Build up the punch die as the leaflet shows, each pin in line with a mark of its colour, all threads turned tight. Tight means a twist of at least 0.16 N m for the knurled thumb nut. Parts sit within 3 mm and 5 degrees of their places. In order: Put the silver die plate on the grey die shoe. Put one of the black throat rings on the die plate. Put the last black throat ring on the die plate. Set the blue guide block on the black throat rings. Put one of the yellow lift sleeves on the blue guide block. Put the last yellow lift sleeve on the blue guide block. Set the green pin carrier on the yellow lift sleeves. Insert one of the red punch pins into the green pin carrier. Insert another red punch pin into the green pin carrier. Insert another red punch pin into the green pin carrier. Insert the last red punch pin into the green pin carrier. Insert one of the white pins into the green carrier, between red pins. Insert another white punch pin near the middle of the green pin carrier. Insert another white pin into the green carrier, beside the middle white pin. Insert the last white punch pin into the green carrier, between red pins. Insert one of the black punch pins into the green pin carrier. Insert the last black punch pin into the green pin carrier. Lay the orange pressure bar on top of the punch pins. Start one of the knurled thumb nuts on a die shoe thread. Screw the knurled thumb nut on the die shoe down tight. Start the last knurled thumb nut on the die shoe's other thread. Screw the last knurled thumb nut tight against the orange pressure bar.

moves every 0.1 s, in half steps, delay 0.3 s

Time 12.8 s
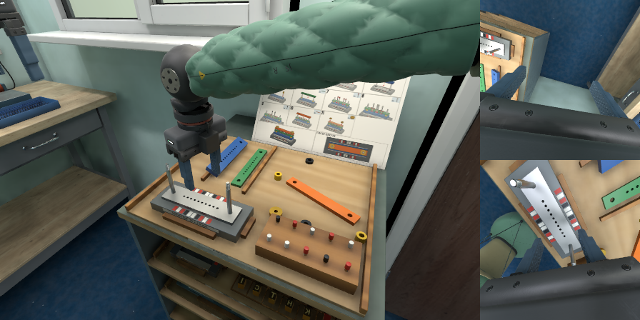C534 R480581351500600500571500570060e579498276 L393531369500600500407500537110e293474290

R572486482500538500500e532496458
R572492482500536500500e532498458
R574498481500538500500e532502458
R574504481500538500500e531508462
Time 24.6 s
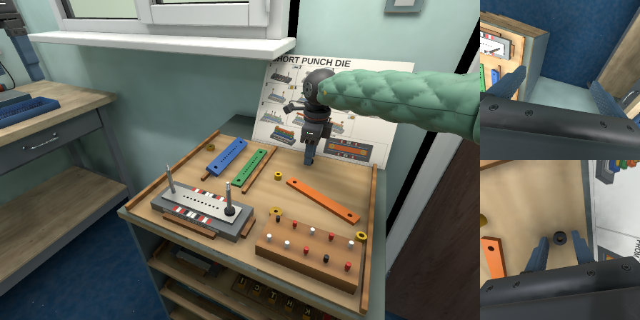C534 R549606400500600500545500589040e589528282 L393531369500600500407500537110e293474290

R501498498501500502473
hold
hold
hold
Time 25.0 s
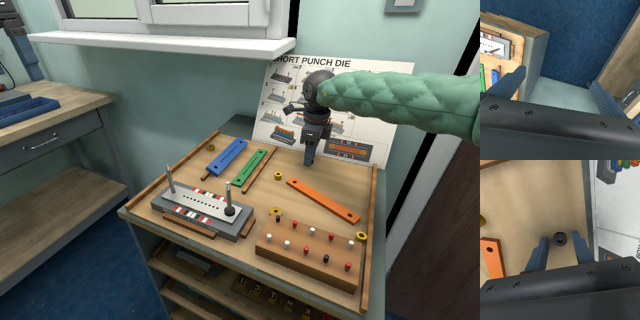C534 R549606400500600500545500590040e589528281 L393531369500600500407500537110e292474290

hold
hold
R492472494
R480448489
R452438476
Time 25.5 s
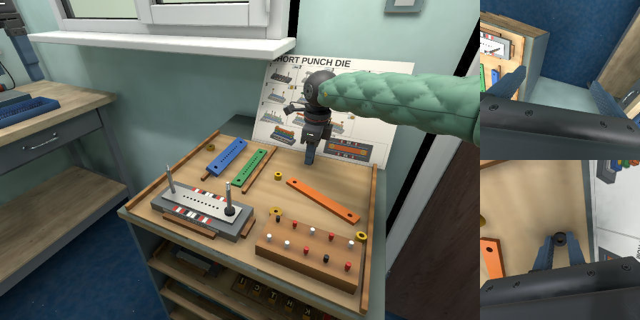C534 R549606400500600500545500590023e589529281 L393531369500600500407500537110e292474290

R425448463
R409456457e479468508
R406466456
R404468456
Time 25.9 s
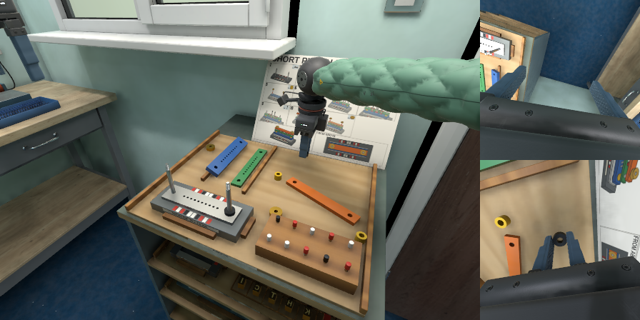C534 R541596397500600500545500589023e589524280 L393531369500600500407500537110e292474290

R404470456
R406470456
R402470455
R404470456e463476523
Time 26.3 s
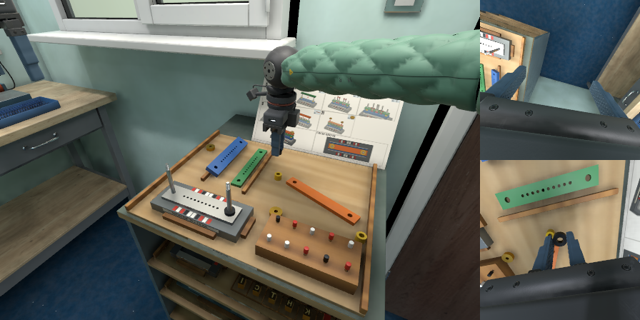C534 R520589388500600500545500590023e586516280 L392531369500600500407500537110e293474290

R404470456
R404470455500500500500
R404472455
R404470456
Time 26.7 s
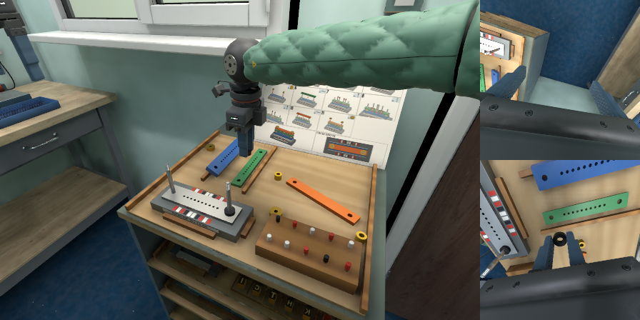C534 R499583379500600500545500589023e581510282 L393531369500600500407500537110e293474290

R406470456e453476524
R406472454e447474525
R406472456
R426486465
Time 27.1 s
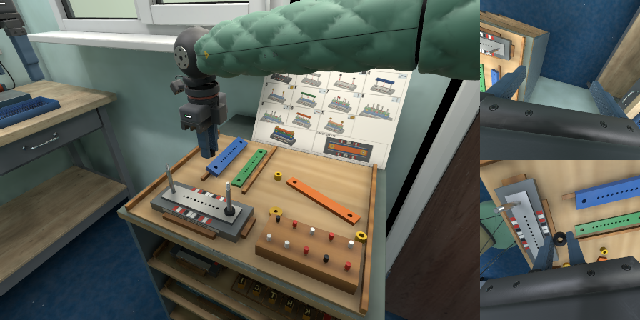C534 R475577368500600500545500589023e570502286 L393531369500600500407500537110e293474290

R446498472
R473500485
R492498494
hold
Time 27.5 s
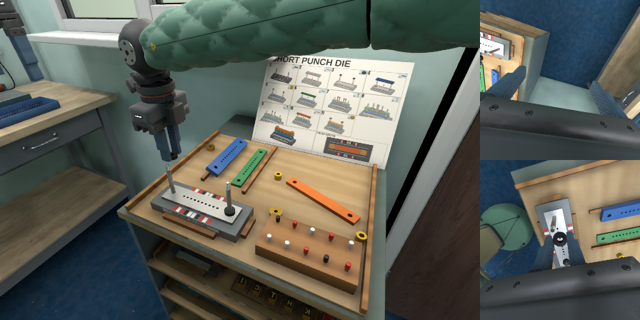C534 R459574361500600500545500589023e563497289 L392531369500600500407500537110e293474290

hold
R499508498
R500522500
R502530499
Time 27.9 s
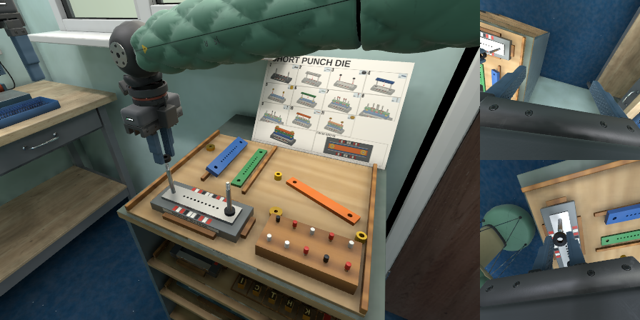C534 R457574360500600500545500589023e561497290 L393531369500600500407500537110e293474290

R501532498
R501540498e492522517
R501548498
R501558498
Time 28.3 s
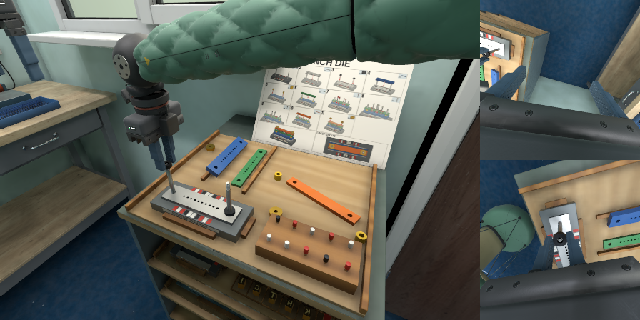C534 R457580361500600500545500589023e561499292 L392531369500600500407500537110e293474290

R501566498
R501554498
R501530498
R501510498
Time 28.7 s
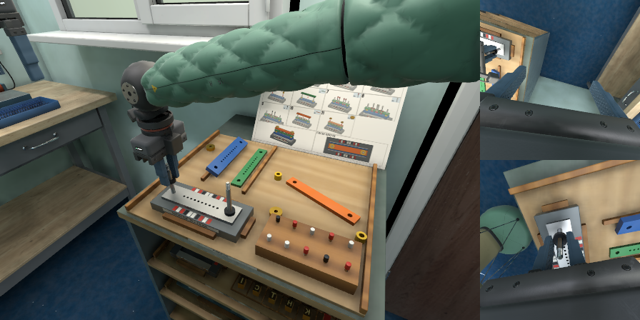C534 R457592360500600500545500590023e561504294 L393531369500600500407500537110e293474290

hold
hold
hold
R499498498500500500513
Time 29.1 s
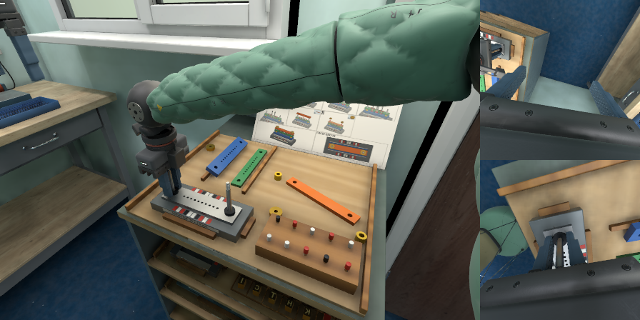C534 R457598361500600500545500589023e561508296 L393531369500600500407500537110e293474290

hold
hold
hold
hold
hold
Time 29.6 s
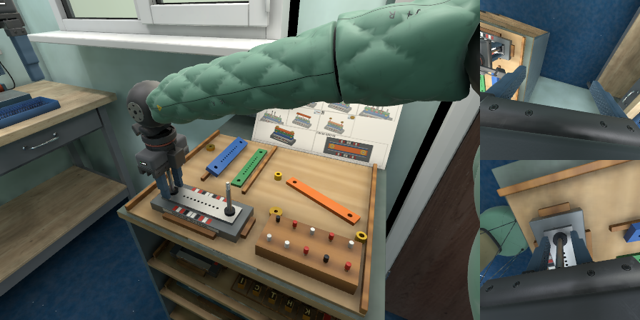C534 R457598361500600500545500589036e560508296 L393531369500600500407500537110e293474290

R501476498502494501500
R501454498504486501500e500488494
R501440498507478502500e504486491
R499434498509470504500e509490489
R500432500509468504500e513492488
R501432502511466503500e513494488
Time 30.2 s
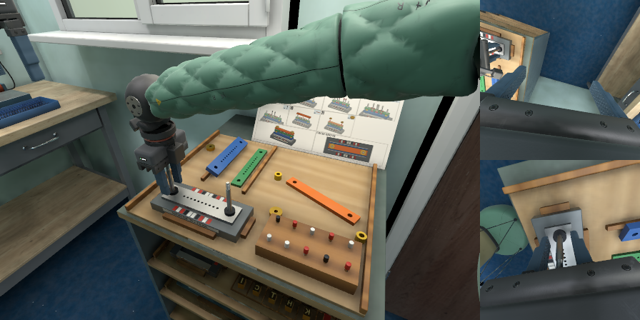C534 R457594361500600502540499592036e561506295 L393531369500600500407500537110e293474290

R506436507511466503500e514500490
R512442513509466504511e516506491
R522466527509466504500e520522498
R532494539509466504500e524538504
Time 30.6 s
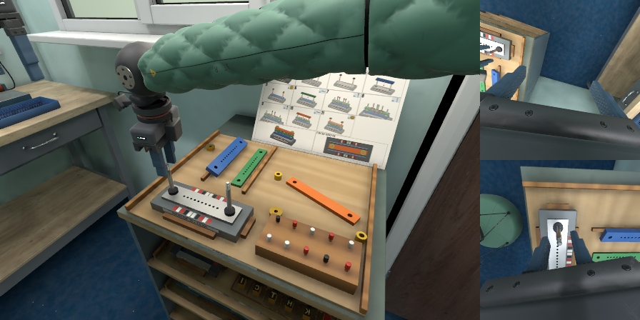C534 R457580361496600508517492598036e565502290 L393531369500600500407500537110e293474290

R538514545512468505500e526548505
R537522543512468505500
R537526542511466503500
R535526542511466503500
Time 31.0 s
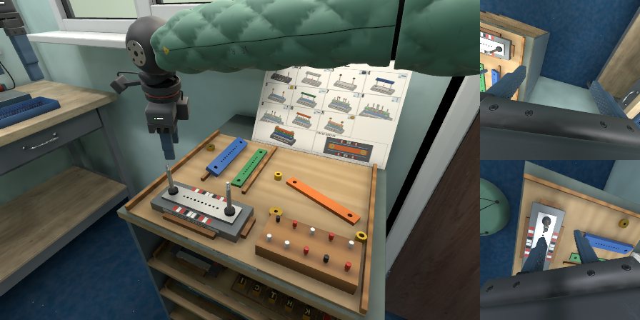C534 R461572367490599514491485599047e570505288 L393531369500600500407500537110e293474290

R535528542511466503500
R535526542509466504500
R537526542509466504500
R537526542511466503500e512552507
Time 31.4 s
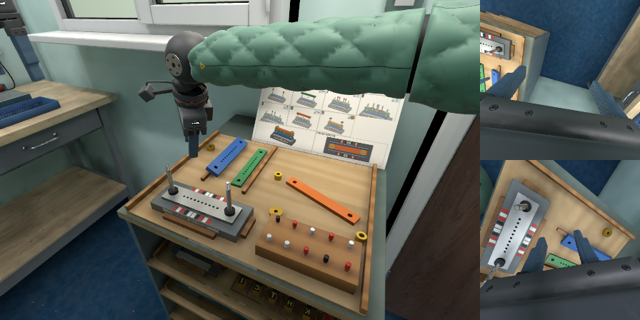C534 R469579378483597519467477591047e577516288 L393531369500600500407500537110e293474290

R534526540511468503500e509548508
R535524542511468503500
R537526542512466505500
R536526540512466505500
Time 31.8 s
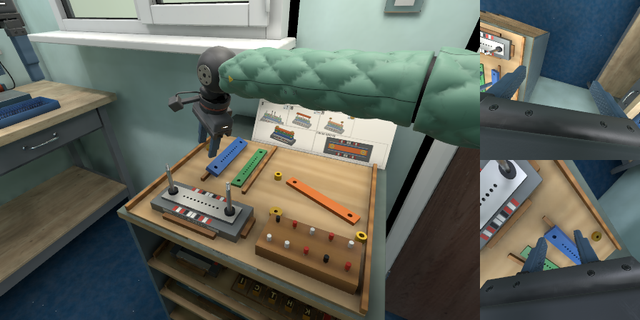C534 R477585387476595520445469578047e581526288 L393531369500600500407500537110e293474290

R536526540511466503500
R532524539509468504500
R524518526507476502500
R518512518506484500500
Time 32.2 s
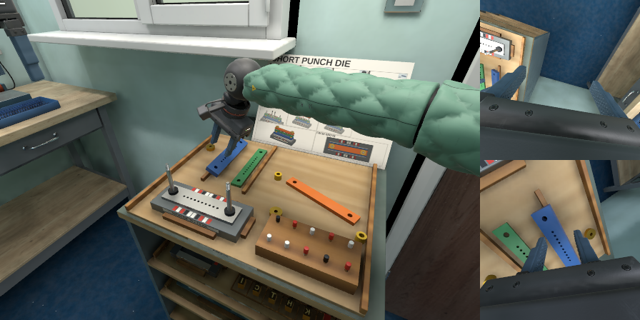C534 R484591397467592520429462559047e584537289 L393531369500600500407500537110e293474290

hold
hold
R501496498
hold
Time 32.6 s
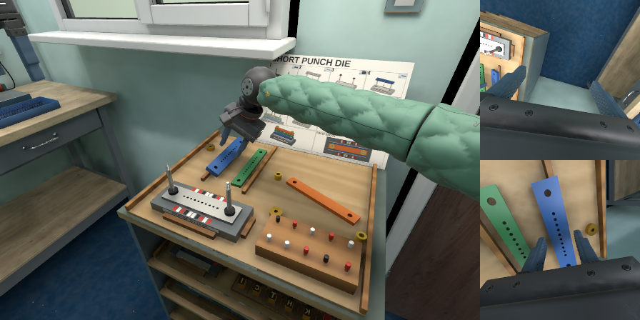C534 R490596404462591519420458542047e584545290 L393531369500600500407500537110e293474290

hold
hold
R496512499
R490524503
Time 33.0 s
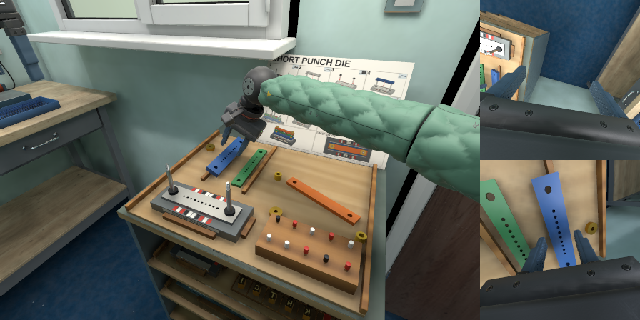C534 R490596404462591519419458542047e584545290 L393531369500600500407500537110e293474290

R489528505e484518515
R490520503
R496510499
hold
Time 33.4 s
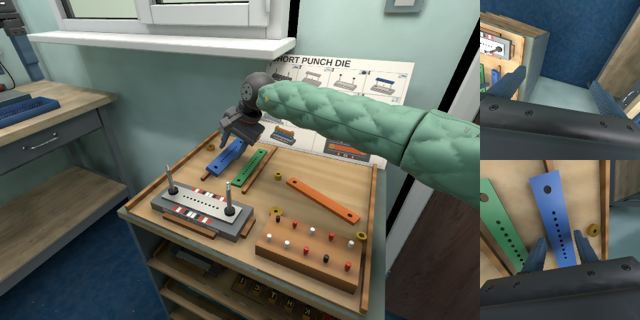C534 R489600405462591519419458542047e583547291 L393531369500600500407500537110e293474290

hold
hold
R499498498500498500482
hold
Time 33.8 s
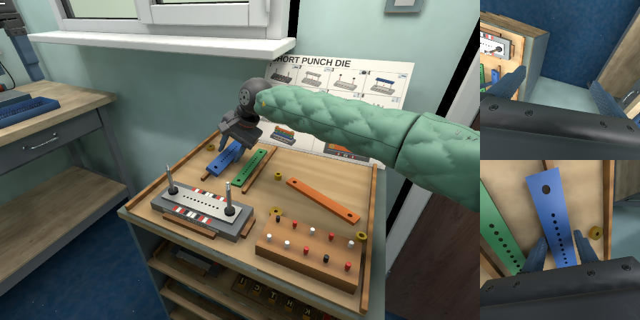C534 R488603406462591519419458542047e582548292 L393531369500600500407500537110e293474290

hold
hold
hold
hold
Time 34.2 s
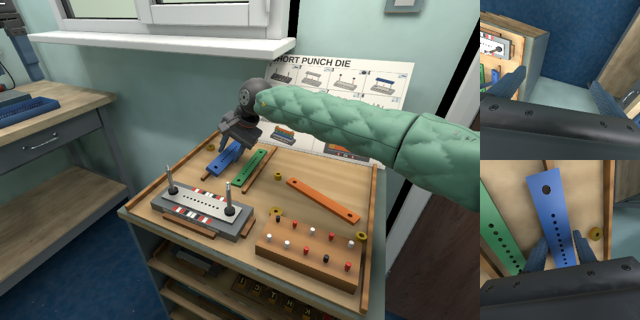C534 R488603406462591518419458541040e582548292 L393531369500600500407500537110e293474290

R501474498500506500500
R503454497498512499500
R502444491495520497500
R498446484491528498500
R495448476491532496500
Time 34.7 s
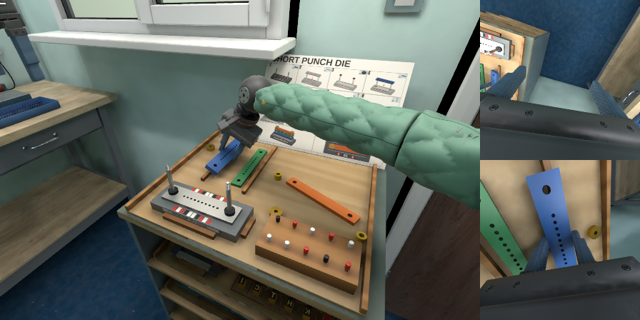C534 R488600406463591519420458544040e582547292 L393531369500600500407500537110e293474290

R496454470491534496500e491454498
R494456464491534496500e493454496
R493460460489534497500e493460496
R490466457489534497500e489464499
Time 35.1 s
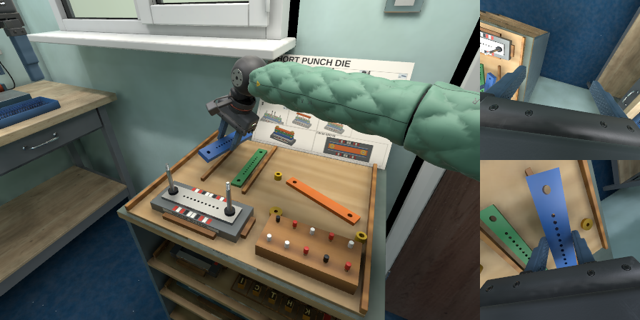C534 R487590402470593521431464562040e582538291 L393531369500600500407500537110e293474290

R489468453491534496500e491464496
R488472451491534496500e494466493
R488474451489532499500e491468496
R488476449489534499500
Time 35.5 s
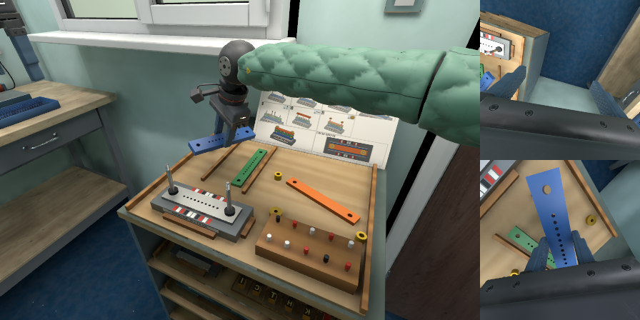C534 R485582394478595520449471581040e582527288 L393531369500600500407500537110e293474290

R488478449491534496500
R488480451491534496500
R486480450489534497500
R488480449489532497500
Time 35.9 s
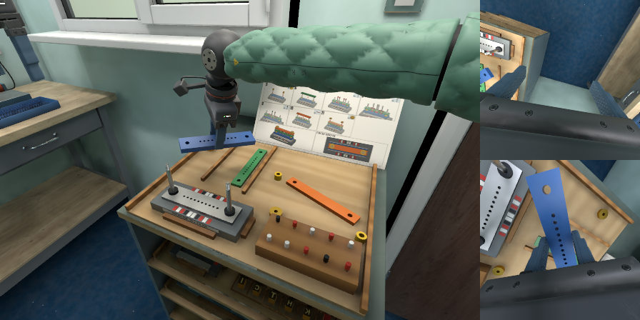C534 R482578383484597518472478593040e581517285 L393531369500600500407500537110e293474290

R487480448489532497500
R487480448491534496500
R487482446491534496500e483468499
R487482448491532496500e484468496
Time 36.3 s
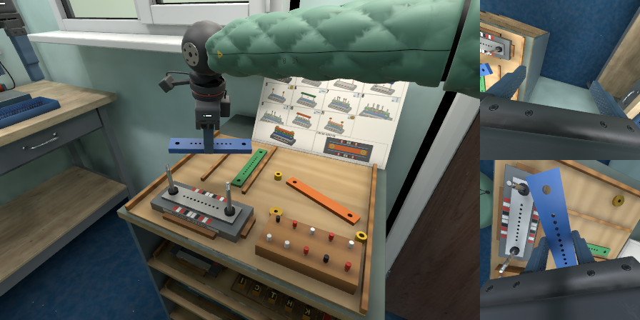C534 R479574373491599513496486599040e580510283 L393531369500600500407500537110e293474290

R487484448489534497500e483474499
R487490448489534497500
R486496452491532496500
R490504463493524498500
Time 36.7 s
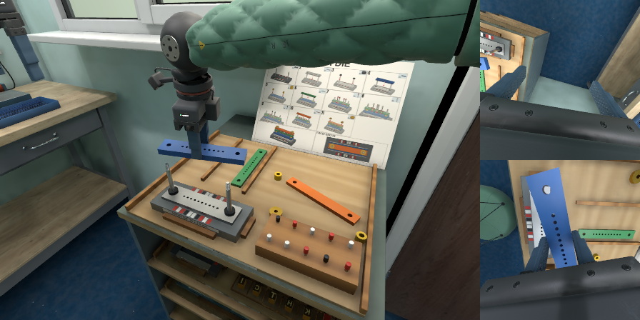C534 R476571361496600507522494597040e578502280 L393531369500600500407500537110e293474290

R495510476493516498500
R499506490496508499500
hold
R501496498
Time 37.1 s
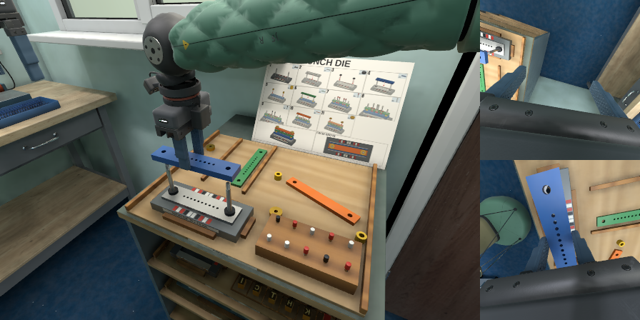C534 R474572353500600501542499591040e576497279 L393531369500600500407500537110e293474290

hold
R501498498
R501508498
R501520498
R501526498
R501530498
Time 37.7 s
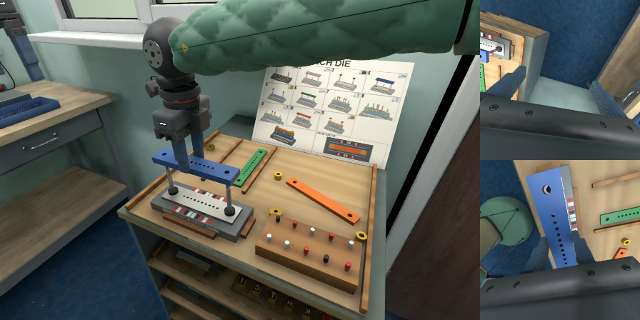C534 R474573352500600500544500590040e575497279 L393531369500600500407500537110e293474290

R501532496e496516514
R501540496
R501552498
R501560498500500500500
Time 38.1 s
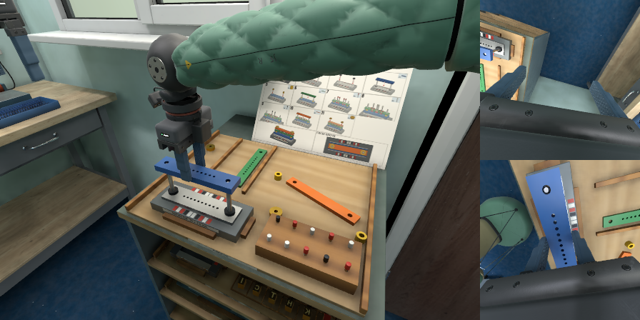C534 R474580352500600500544500590040e576500281 L393531369500600500407500537110e293474290

R501544498
R501524498
R501508498
hold
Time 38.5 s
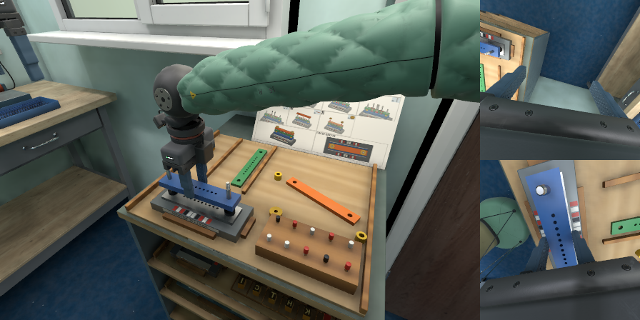C534 R474592352500600500544500590040e576505284 L393531369500600500407500537110e293474290

hold
hold
R501500498500500500512
hold
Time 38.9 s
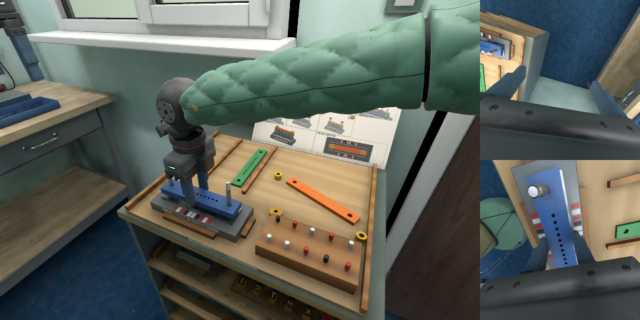C534 R474595352500600500544500590040e576507285 L393531369500600500407500537110e293474290

hold
hold
hold
hold
R504468499e495486497
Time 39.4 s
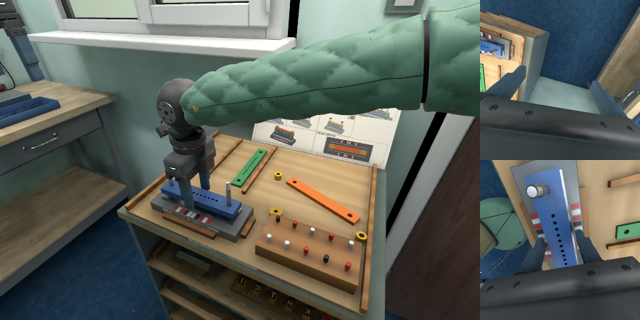C534 R474596352500600500544500590052e576507285 L393531369500600500407500537110e293474290

R511442503502500499484e499478490
R534442517e513492486
R561460532e523510485
R582484545e527520486
R591506551e528530490
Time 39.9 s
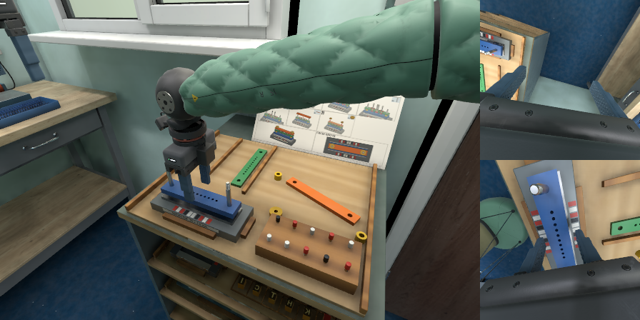C534 R475589353500600500544500590052e576503283 L393531369500600500407500537110e293474290

R594514552e526534495
R594514552500500500500e524534495
R594512552e520534498
R593512550e517534501
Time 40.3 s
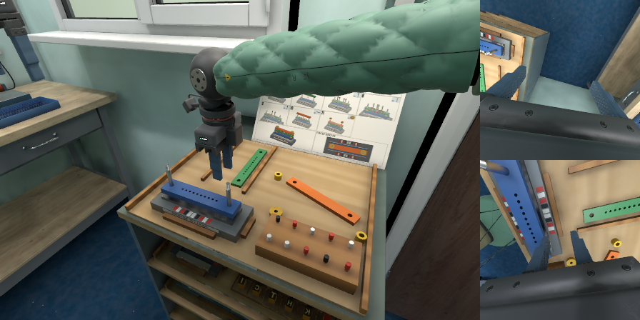C534 R491586362500600500544500590036e582506278 L393531369500600500407500537110e293474290

R591518549e514534504
R579526542e507536510
R554534528e503534512
R524536512
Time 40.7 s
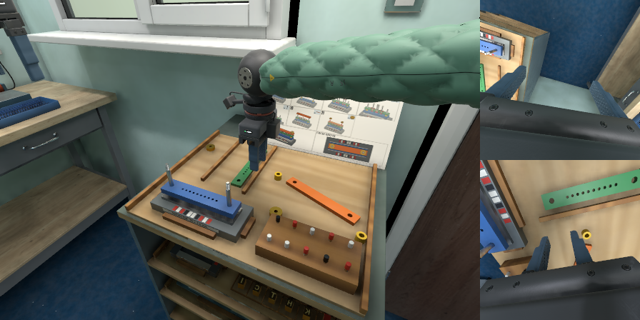C534 R511589375500600500544500590036e588512276 L393531369500600500407500537110e293474290

R507522502
hold
hold
hold
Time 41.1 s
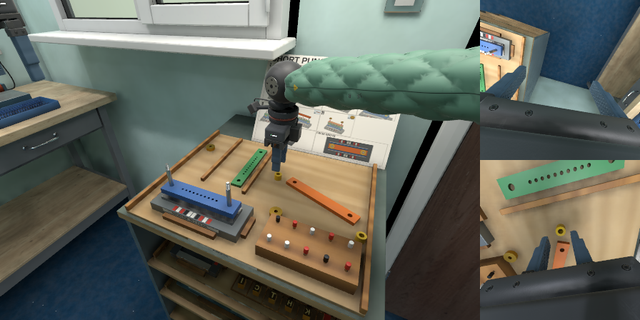C534 R523597381500600500544500590036e590518276 L393531369500600500407500537110e293475290

R499514498
R498530499
R499536496
R501528498
